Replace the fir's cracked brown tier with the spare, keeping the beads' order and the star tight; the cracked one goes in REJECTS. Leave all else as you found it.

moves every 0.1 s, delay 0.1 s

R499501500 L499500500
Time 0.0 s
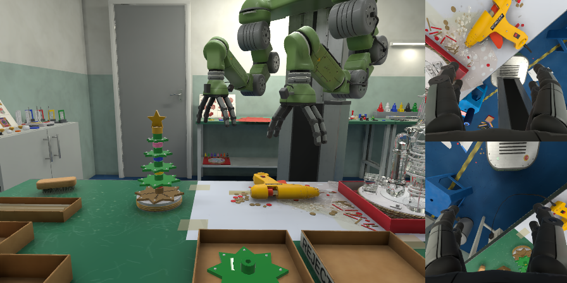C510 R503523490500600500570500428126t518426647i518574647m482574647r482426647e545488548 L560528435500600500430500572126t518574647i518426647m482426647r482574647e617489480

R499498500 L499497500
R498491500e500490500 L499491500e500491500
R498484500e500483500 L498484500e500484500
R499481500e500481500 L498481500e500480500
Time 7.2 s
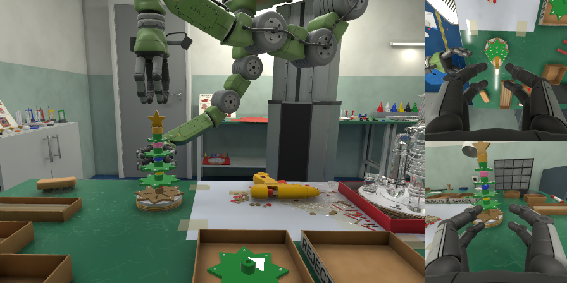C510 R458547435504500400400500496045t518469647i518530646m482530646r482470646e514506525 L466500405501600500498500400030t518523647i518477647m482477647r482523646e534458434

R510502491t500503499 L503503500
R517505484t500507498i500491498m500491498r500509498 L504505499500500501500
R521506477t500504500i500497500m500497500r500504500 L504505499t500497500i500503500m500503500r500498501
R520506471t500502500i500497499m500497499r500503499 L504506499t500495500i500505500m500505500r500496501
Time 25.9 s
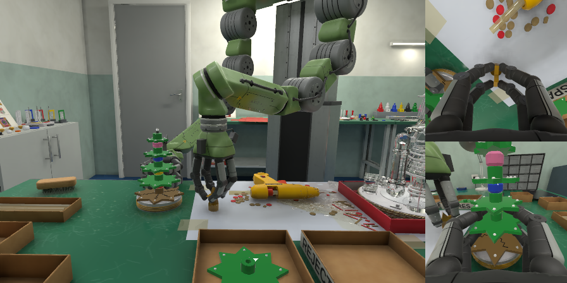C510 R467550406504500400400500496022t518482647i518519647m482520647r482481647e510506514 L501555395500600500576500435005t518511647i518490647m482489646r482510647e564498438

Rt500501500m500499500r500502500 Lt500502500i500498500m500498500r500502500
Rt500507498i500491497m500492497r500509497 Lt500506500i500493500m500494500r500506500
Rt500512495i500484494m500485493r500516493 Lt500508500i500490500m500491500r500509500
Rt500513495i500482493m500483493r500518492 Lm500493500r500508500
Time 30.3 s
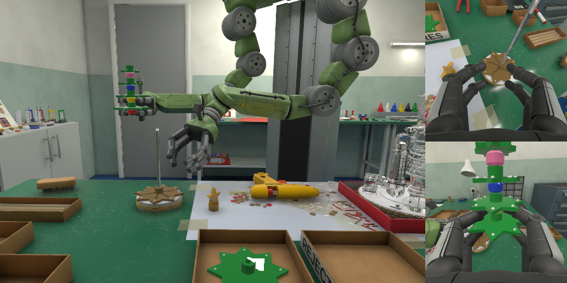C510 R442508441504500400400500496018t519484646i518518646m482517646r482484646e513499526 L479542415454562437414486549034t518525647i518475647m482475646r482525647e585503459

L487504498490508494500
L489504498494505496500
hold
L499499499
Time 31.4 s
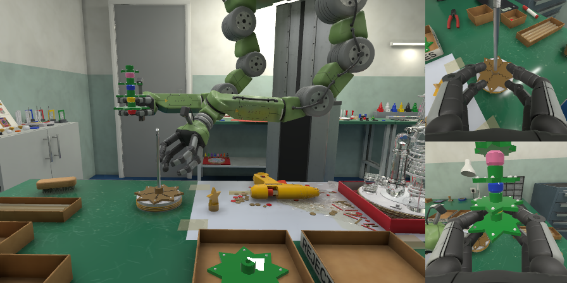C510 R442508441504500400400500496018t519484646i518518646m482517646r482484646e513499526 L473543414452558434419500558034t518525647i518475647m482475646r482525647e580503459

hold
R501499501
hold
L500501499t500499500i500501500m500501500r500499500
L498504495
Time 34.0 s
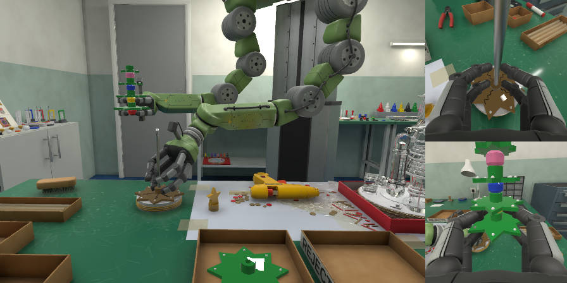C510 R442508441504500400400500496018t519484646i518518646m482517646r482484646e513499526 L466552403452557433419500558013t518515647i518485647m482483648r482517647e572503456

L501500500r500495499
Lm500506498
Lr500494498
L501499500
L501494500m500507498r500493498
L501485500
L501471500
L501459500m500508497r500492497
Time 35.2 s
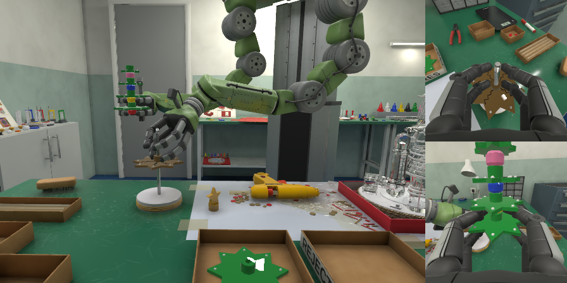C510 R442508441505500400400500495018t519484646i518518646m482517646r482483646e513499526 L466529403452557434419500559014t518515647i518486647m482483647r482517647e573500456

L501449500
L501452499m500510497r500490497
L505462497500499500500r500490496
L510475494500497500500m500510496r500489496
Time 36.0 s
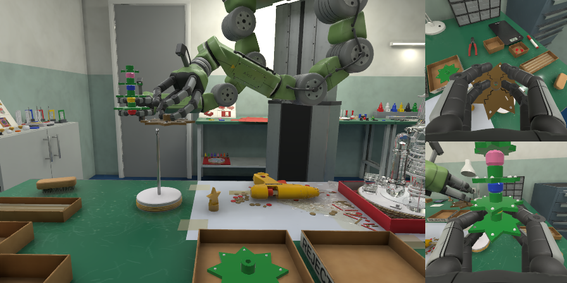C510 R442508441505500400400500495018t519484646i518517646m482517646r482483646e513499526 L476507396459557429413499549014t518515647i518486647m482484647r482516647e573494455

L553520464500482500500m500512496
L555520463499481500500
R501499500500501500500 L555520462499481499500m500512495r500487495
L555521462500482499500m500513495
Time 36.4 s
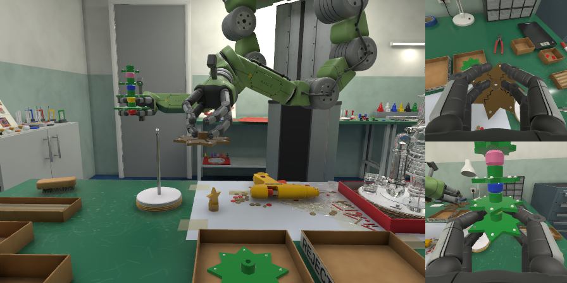C510 R442508441504500400400500496018t519483646i518517646m482517646r482484646e513499526 L498515381478557421404499527014t518515647i518486647m482484647r482516647e582497455

L555521462500481500500
Rt499514494i501480492m501483493r501519492 L555521463500481500500
Ri501480492m501483493r501519492 L554520463499481500500m500513495r500486495
Ri501480492m501483493r501519492 L554521462499482499500m500514495
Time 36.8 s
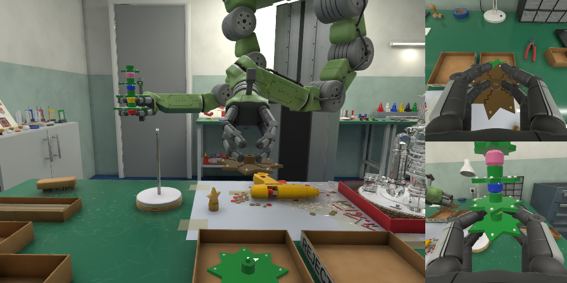C510 R442508440504500400400500496018t518483646i518517646m482517646r482484646e513499526 L520524365499558418400499501014t518515647i518486647m482484647r482516647e587499455

Ri501480492m501483493r501519492 L554520462499482500500
Ri501480492m501483493r501519492 L554521463500482500500r500485495
Ri501480492m501483493r501519492 L550522465500485500500m500514494r500485494
Ri501480492m501483493r501519492 L545524468500489500500m500515494
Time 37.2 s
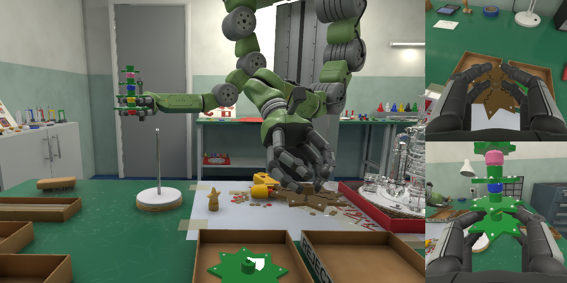C510 R442508440504500400400500496018t518483646i518517646m482517646r482484646e513499526 L542532350519558420403499476014t518515647i518486647m482484647r482516647e587501453

L539526474500493500500
L533524479499496500500r500484494
L523519485
L514512491m500516494
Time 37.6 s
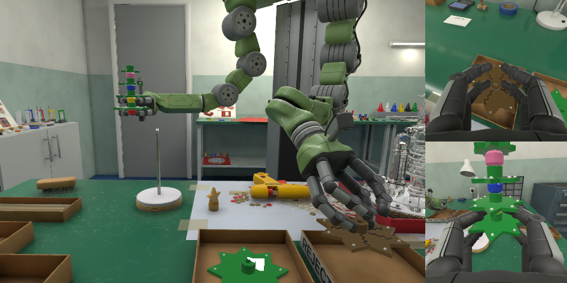C510 R442508440504500400400500496018t518483646i518517646m482517646r482484646e513499526 L558542339526557422405499468014t518515647i518486647m482484647r482516647e588503450

L506506496500500500500
Lr500483494
hold
L501499501r500483493
L501500501m500517494
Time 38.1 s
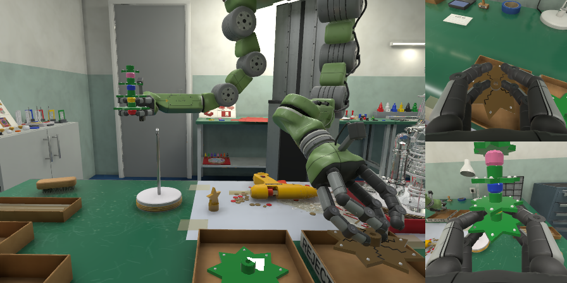C510 R442508440504500400400500496018t518483646i518517646m482517646r482484646e513499526 L560545337526557422405500468014t518515647i518486647m482484647r482516647e588503449

L501505500m500517493
L501512500r500482493
L501519500m500518493
L501523500
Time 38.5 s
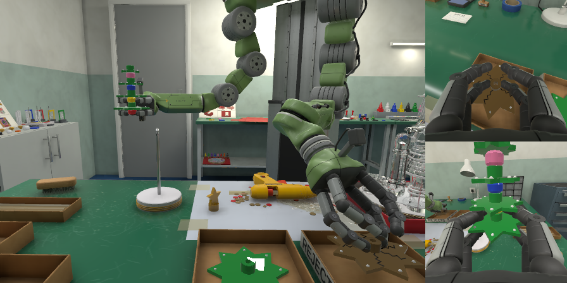C510 R442508440504500400400500496018t518483646i518517646m482517646r482484646e513499526 L560548337526557422405500468014t518515647i518486647m482484647r482516647e588504449

L501521501
L500515501t500503500i500497500m500516493r500485493
L500507501t500508500i500491500m500509494r500491494
Lt500510500i500489500m500505494r500495494
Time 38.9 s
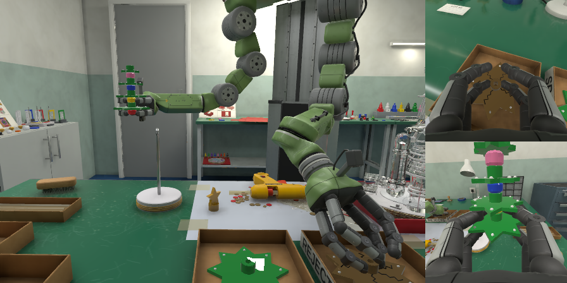C510 R442508440504500400400500496018t518483646i518517646m482517646r482484646e513499526 L560556337526557422405500468017t518517647i518484647m482484647r482516647e587505448

L501499501500500500500m500504495r500497495
Lm500502497r500498497
Lm500501499r500499499
Lm500499500r500501500
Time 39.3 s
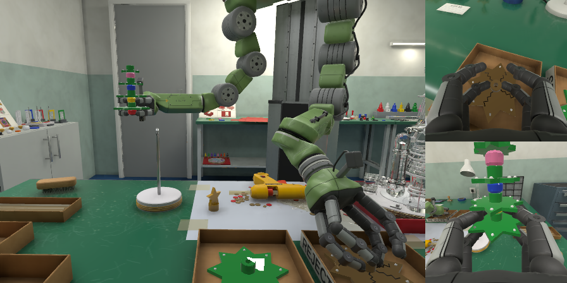C510 R442508440504500400400500496018t518483646i518517646m482517646r482484646e513499526 L560556337526557422405500468035t518526647i518475647m482483643r482517643e587505448

Lm500498501r500502501
Lm500497502r500503502
Lm500495502r500505502
Lm500494502r500506502
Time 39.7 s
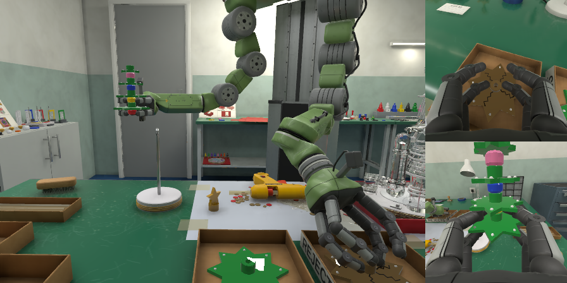C510 R442508440504500400400500496018t518483646i518517646m482517646r482484646e513499526 L560556337526557422405500468035t518526647i518474647m482480645r482520644e587505448

Lr500505502
Lm500497501
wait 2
L500494503
L498487506
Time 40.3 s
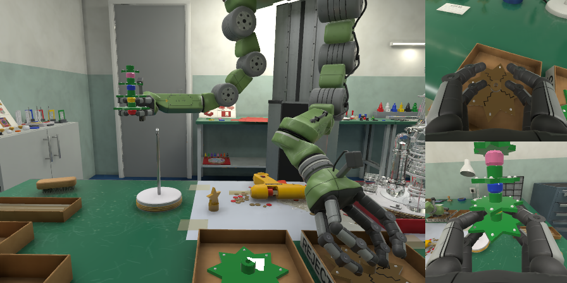C510 R442508440504500400400500496018t518483646i518517646m482517646r482484646e513499526 L560556337526557422405500468035t518526647i518474647m482475646r482526647e587505448

L495477511
L491473515500501500500
L481476515500502500500
L470486512500503500500
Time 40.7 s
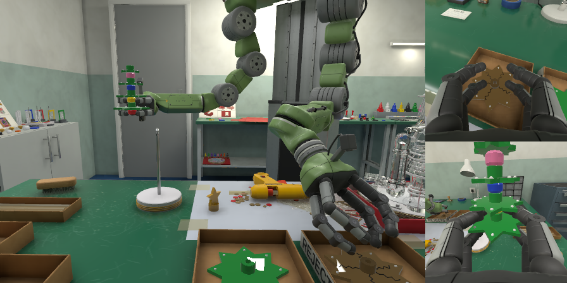C510 R442508440504500400400500496018t518483646i518517646m482517646r482484646e513499526 L558549341526557422405500468035t518526647i518474647m482475646r482526647e588504451

L455494509500504499500
L444500509500506500500
L439502509500507500500
L439502510500507500500
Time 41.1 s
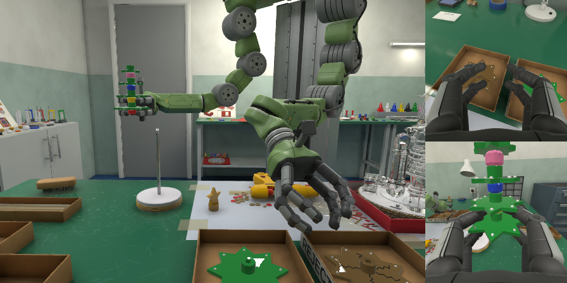C510 R442508440504500400400500496018t518483646i518517646m482517646r482484646e513499526 L540545345522557421403500474035t518526647i518474647m482475646r482526647e583503448

L444502509501506500500
L453501508501506501500
L468501506
L480500504500503501500
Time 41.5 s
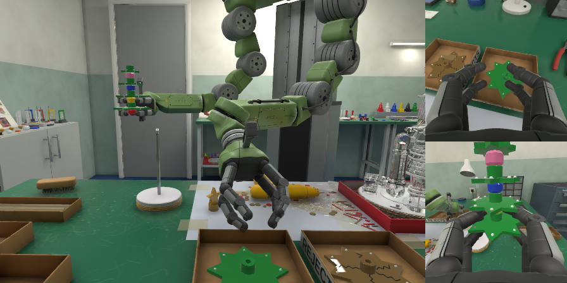C510 R442508440504500400400500496018t518483646i518517646m482517646r482484646e513499526 L517546349515557419402501482035t518526647i518474647m482475646r482526647e571500443

L491499502
hold
hold
hold
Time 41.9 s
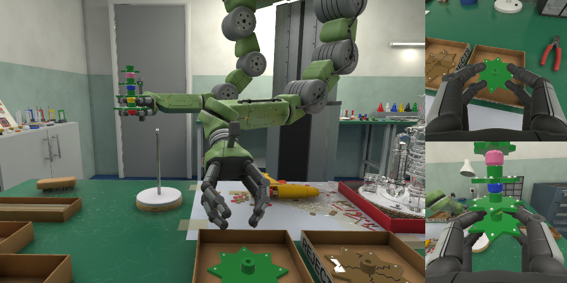C510 R442508440504500400400500496018t518483646i518517646m482517646r482484646e513499527 L511546350513557419401500485035t518526647i518474647m482475646r482526647e568499442

hold
L501500500
L501501498t500498499i500504499m500503499r500496499
L502504494t500496499i500506498m500505499r500494498
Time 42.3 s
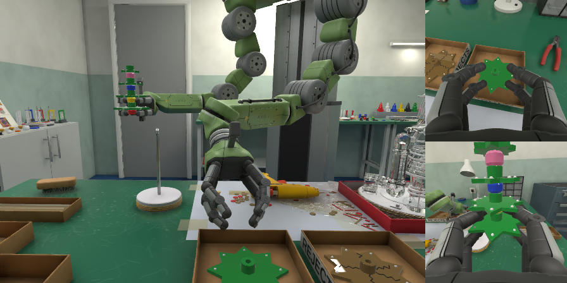C510 R442508440504500400400500496018t518483646i518517646m482517646r482484646e513499526 L511547350513557419401500485035t518526647i518474647m482475646r482526647e568500442

L504509488t500498500i500503500m500502500r500497500
L506516482t500497499i500504499m500503499r500496499
L506517480t500501501i500498501m500498501r500503501
L506515482
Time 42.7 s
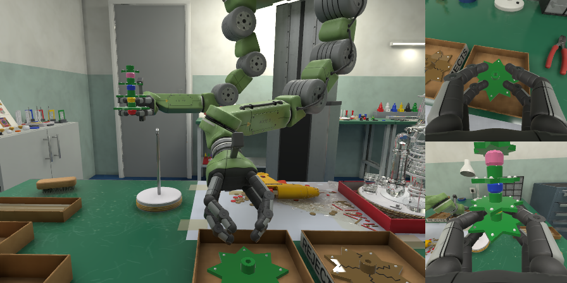C510 R442508441504500400400500496018t518483646i518517646m482517646r482484646e513499526 L513552344513557419401500484027t518522646i518479646m482478646r482521646e567499440

L504511485i500497501
L503508488
L502505493
L502502497
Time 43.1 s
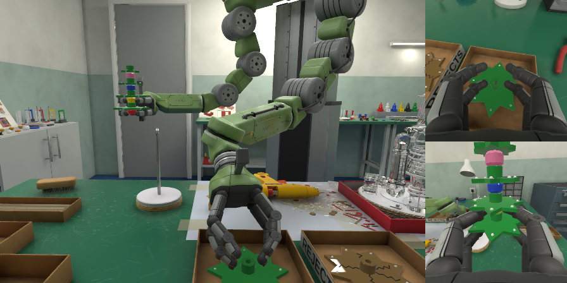C510 R442508440504500400400500496018t518483646i518517646m482517646r482484646e513499527 L514556338513557419401500484031t518524647i518477647m482476647r482524646e564499435

hold
hold
Lt500494500i500505500m500505500r500495500
hold
Lt500494500i500505500m500505500r500495500
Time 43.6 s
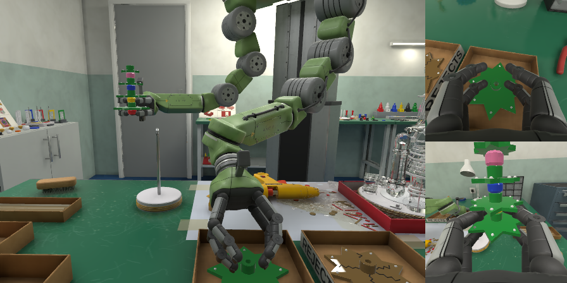C510 R442508440504500400400500496018t518483646i518517646m482517646r482484646e513499527 L514557337513557419401500485029t518523647i518477647m482477647r482523647e564498435

Lt500495500i500505500m500505500r500495500
Li500504500m500505500r500495500
Lt500497499i500505499m500505499r500496499
Lt500498498i500504498m500505498r500495498
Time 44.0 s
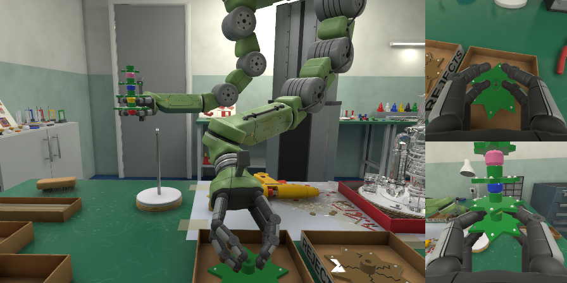C510 R442508440504500400400500496018t518483646i518517646m482517646r482484646e513499526 L514557337513557419401500485016t518515647i518483647m482483647r482518647e564498435

Lt501500500i500501500m500503500r500496500
Lt500501501m500503500r500496500
hold
Lm500504499r500495499
Lm500505498
Lr500494498
Lm500506498
Lm500506498r500494498
L501498501m500507498r500493498
L501493501
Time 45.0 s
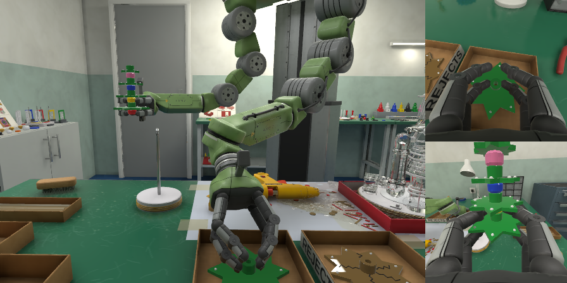C510 R442508440504500400400500496018t518483646i518517646m482517646r482484646e513499526 L514557337513557419401500485013t518515647i518485647m482483647r482517647e564498435

L501485500
L500473500m500508497r500492497
L500462502
L498457507500502500500m500509497
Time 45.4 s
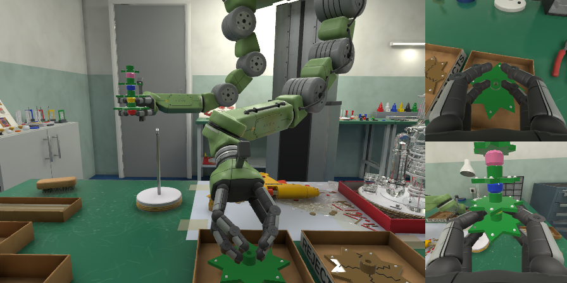C510 R442508440504500400400500496018t518483646i518517646m482517646r482484646e513499526 L514551337513557419401500485013t518515647i518486647m482483647r482517647e565498436

L496456513500504500500r500492497
L491460527500508500500m500510497r500491497
Rt501515494i499481493m499483494r499519492 L485465540500513500500
L481471551500517500500
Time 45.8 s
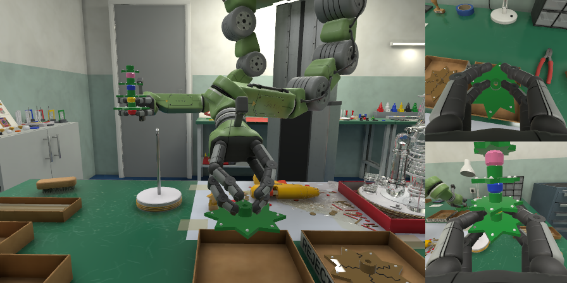C510 R442508440504500400400500496018t518483646i518517646m482517646r482484646e513499526 L512534343507557418400500491013t518515647i518486647m482483647r482516647e569497440

L479474555500518500500m500511496r500490496
L478476557500519500500
Ri499480492m499482493r499519492 L478476557500519500500
L478477558500519500500m500512496r500489496
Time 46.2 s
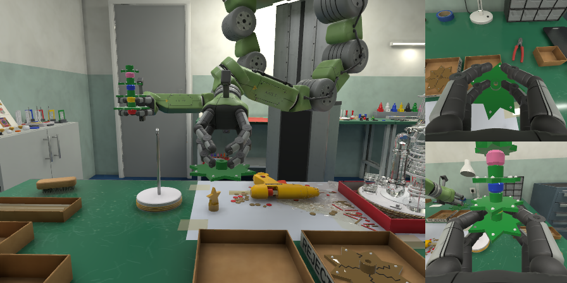C510 R442507441504500400400500496018t519484646i518518646m482517646r482484646e513499526 L503523365487557419401500516013t518515647i518486647m482483647r482516647e579498451

L477477558500520500500
L477477558500520500500
L477477558500519500500
L477481557500516500500m500513495r500488496
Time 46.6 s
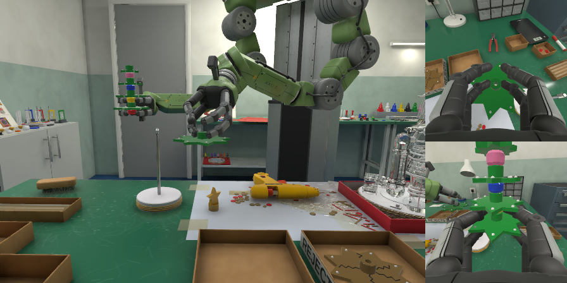C510 R442508440504500400400500496018t519484646i518518646m482517646r482484646e513499526 L493513389465557426409500542013t518515647i518486647m482483647r482516647e586498457

L478486555501512500500
L479492550501507501500
L482496544500504501500m500514495r500487496
L487499532r500487495
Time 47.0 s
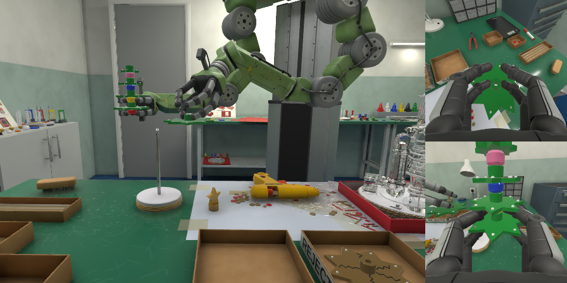C510 R442508441504500400400500496018t519484646i518518646m482517646r482484646e513499526 L484507411453557433418500557013t518515647i518486647m482484647r482516647e586496459

L492499521
L497499510r500486495
Lm500514495
hold
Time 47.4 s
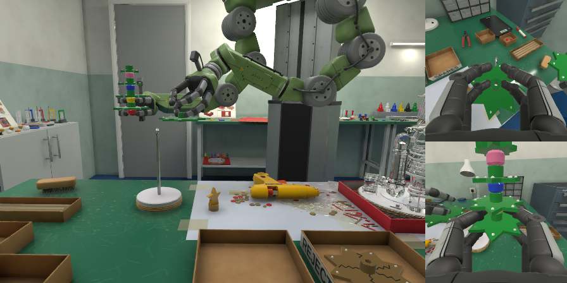C510 R442508441504500400400500496018t519484646i518518646m482517646r482484646e513499526 L479506421452557433419500558013t518515647i518486647m482484647r482516647e583496460

Lm500515495r500485495
Lm500515494
Lr500485494
L499500497
L496500492m500516494r500484494
L490499484
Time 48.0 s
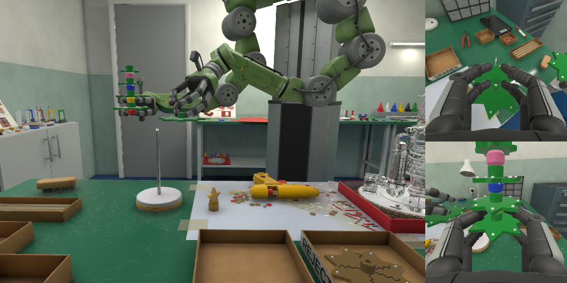C510 R442508441504500400400500496018t519484646i518518646m482517646r482484646e513499526 L479507421452557434419500559013t518515647i518486647m482484647r482516647e582496460

L482499474
L478499468m500516493r500484493
L477500467m500517493r500483493
L482501473
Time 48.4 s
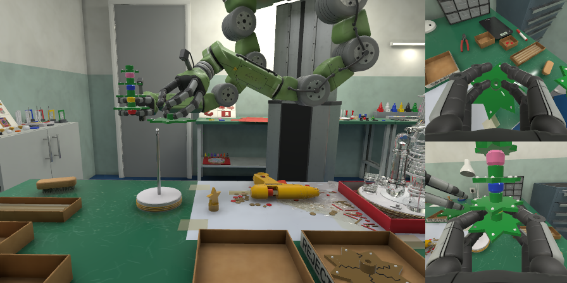C510 R442508441504500400400500496018t519484646i518518646m482517646r482484646e513499526 L472507411452557433419500558013t518515647i518486647m482484647r482516647e575495458

L489504482
L496507492
L500509498
L501510500m500518493r500482493
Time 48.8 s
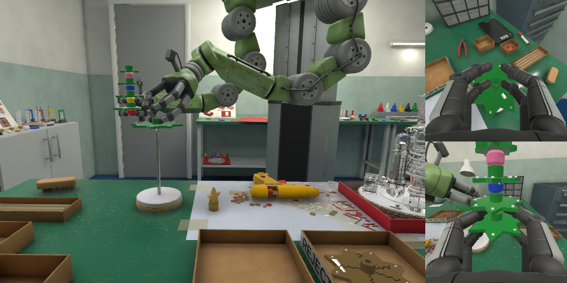C510 R442508440504500400400500496018t519484646i518518646m482517646r482484646e513499526 L466509403452557434419500558013t518515647i518486647m482484647r482516647e570494456

L501510500
L501507500
Lm500518492r500482492
Lr500481492
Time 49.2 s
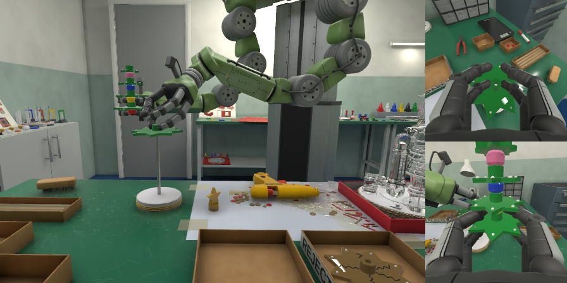C510 R442508441504500400400500496018t519484646i518518646m482517646r482484646e513499526 L466513403452557434419500559013t518515647i518486647m482484647r482516647e570495456

Lm500519492
hold
hold
hold
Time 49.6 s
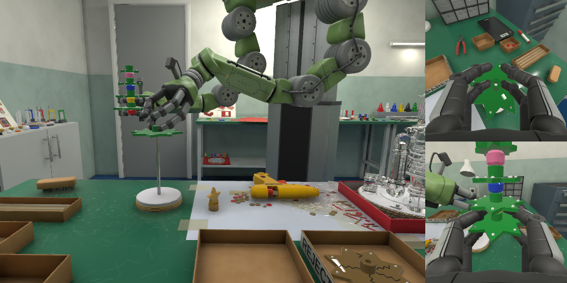C510 R442508441504500400400500496018t519484646i518518646m482517646r482484646e513499526 L466513403452557434419500559013t518515647i518486647m482484647r482516647e571495456

L502499500r500480492
Lm500520492
hold
Lr500480491
Lm500520491
L502500500
L502505500m500521491r500479491
L501513500
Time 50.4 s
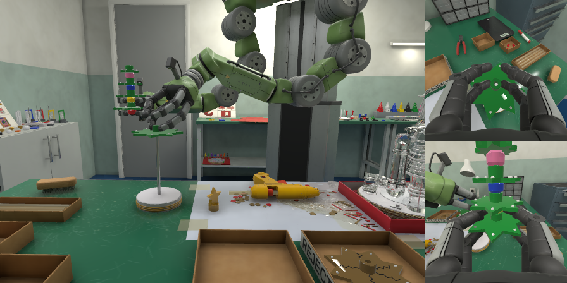C510 R442508441504500400400500496018t519484646i518518646m482517646r482484646e513499526 L466513403452557434419500559013t518515647i518486647m482484647r482516647e571495456

L501522500
L501528500500500500500
L502531500
L502532500m500522491r500478491
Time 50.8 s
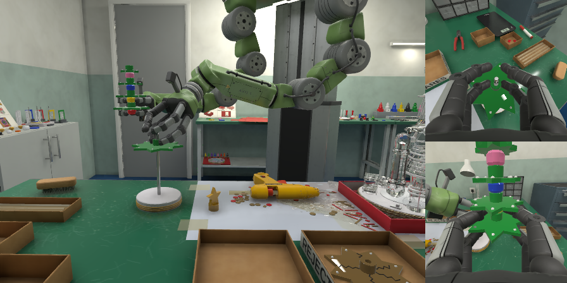C510 R442508441504500400400500496018t519484646i518518646m482517646r482484646e513499526 L466523403452557434419500558013t518515647i518486647m482484647r482516647e572497456

Rt499514494i501479491m501482493r501519492 L502532500
L502532500
L502531500m500522490r500478490
L501531500r500477490
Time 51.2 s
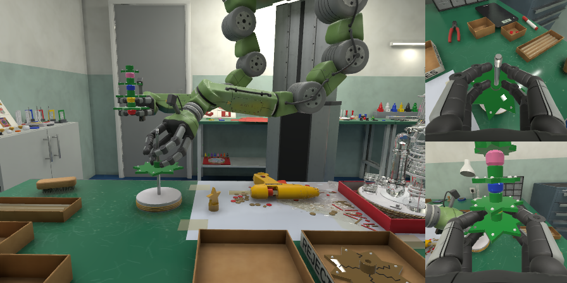C510 R442508441504500400400500496018t518484646i518518646m482517646r482484646e513499526 L466537403452557434419500558013t518515647i518486647m482484647r482516647e573500456

L501530500
L502528500
Ri501480492m501482493r501518493 L502521500m500522490
L502515500t500503500i500497500m500520491r500479490
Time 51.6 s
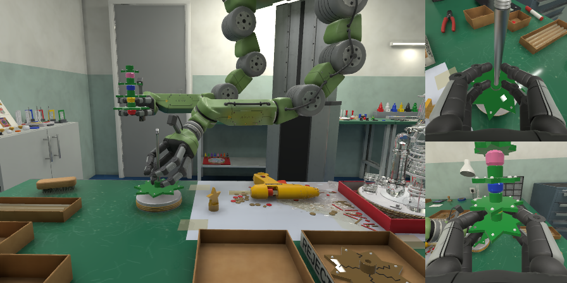C510 R442508441504500400400500496018t518484646i518518646m482517646r482484646e513499526 L466549403452557434419500558013t518515647i518486647m482485647r482516647e572502456

L502507500t500508500i500492500m500514492r500485491
Lt500510500i500489500m500509493r500489492
L501499500m500507494r500491493
Lm500506495r500492494
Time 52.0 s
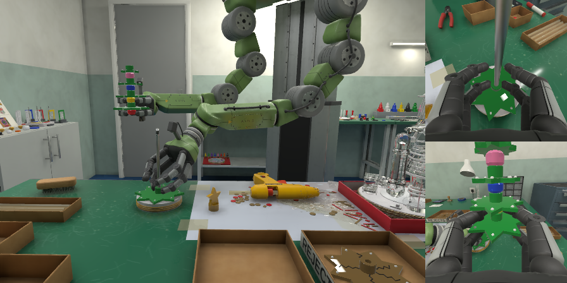C510 R442508441504500400400500496018t518484646i518518646m482517646r482484646e513499526 L466552403452557434419500559030t518523647i518478647m482484645r482517645e572503456

Lm500504497r500494496
Lm500503498r500495498
Lm500502499r500497499
Lm500501500r500499500
Lm500499501r500500501
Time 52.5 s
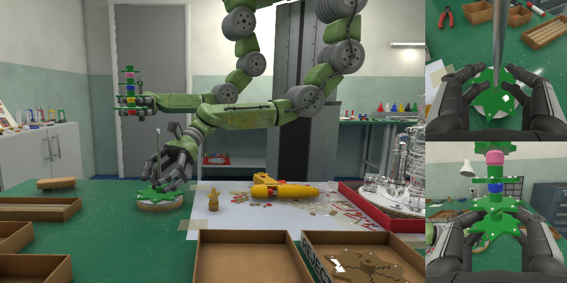C510 R442508441504500400400500496018t518484646i518518646m482517646r482484646e513499526 L466552403452557434419500559035t518525647i518474647m482482643r482517643e572503456

Lm500498501r500502502
Lm500497501r500503502
Lm500495502r500505502
Lm500495502r500506502
